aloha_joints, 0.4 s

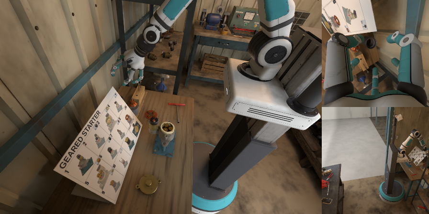R joints -10 24 119 -1 4 72, 639 98 1087, 52 8 -85, 44 -88 18, 95, tips 0 -55 146, 52 -17 147, 33 44 146, -33 45 146, -52 -17 147. Torso joints 832. Camera 325 665 1498, 14 -70 -70, -96 -27 8
[-0.166, 0.427, 2.080, -0.024, 0.078, 1.253, 0.60, 0.000, -0.055, 0.146, 0.052, -0.017, 0.147, 0.033, 0.044, 0.146, -0.033, 0.045, 0.146, -0.052, -0.017, 0.147, 0.832]

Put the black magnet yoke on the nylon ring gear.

[-0.150, 0.460, 1.996, 0.033, 0.193, 1.170, 0.60, 0.000, -0.056, 0.146, 0.053, -0.017, 0.147, 0.032, 0.045, 0.146, -0.033, 0.045, 0.146, -0.053, -0.017, 0.147, 0.832]
